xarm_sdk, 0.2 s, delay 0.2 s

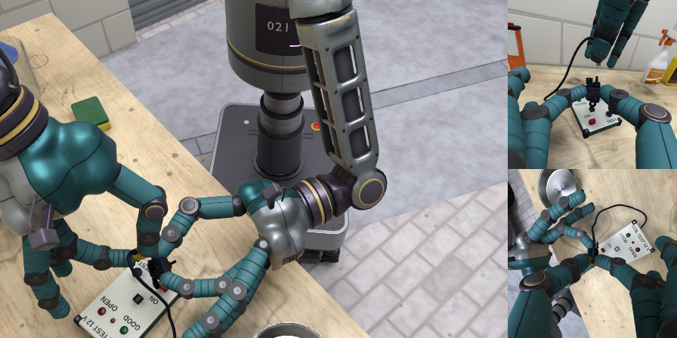R 866 -188 1096, 6 37 -93, 37 -87 -33, 7, tips 0 -19 231, 37 124 232, 0 16 234, -37 125 232. L 848 -148 1019, 51 -86 -5, -85 -51 16, 20, tips 0 27 231, 37 -124 232, 0 -21 234, -37 -124 232. Camera 1172 17 1682, -62 -6 -78, -9 100 0
right.set_servo_cartesian([865.7, -188.2, 1095.8, -160.7, -10.8, 19.5])
right.set_gripper_position(28)
right.move_thumb(0.0, -18.9, 231.0)
right.move_index(36.8, 124.1, 231.9)
right.move_middle(0.0, 16.0, 233.7)
right.move_ring(-36.8, 125.1, 232.0)
left.set_servo_cartesian([847.7, -148.5, 1019.5, 108.1, -80.6, 12.7])
left.set_gripper_position(83)
left.move_thumb(0.0, 26.8, 230.8)
left.move_index(36.8, -124.3, 232.2)
left.move_middle(0.0, -21.1, 233.7)
left.move_ring(-36.8, -124.3, 232.2)

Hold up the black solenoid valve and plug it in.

right.set_servo_cartesian([876.7, -180.7, 1074.6, -160.7, -11.3, 19.5])
right.set_gripper_position(0)
right.move_thumb(0.0, 9.3, 217.2)
right.move_index(36.9, 123.8, 232.1)
right.move_middle(0.0, -27.4, 209.7)
right.move_ring(-36.9, 124.7, 232.2)
left.set_servo_cartesian([848.2, -148.3, 1019.2, 108.1, -80.6, 12.7])
left.set_gripper_position(20)
left.move_thumb(0.0, -1.9, 218.0)
left.move_index(36.9, -124.2, 232.0)
left.move_middle(0.0, 22.9, 210.7)
left.move_ring(-36.9, -124.2, 232.0)
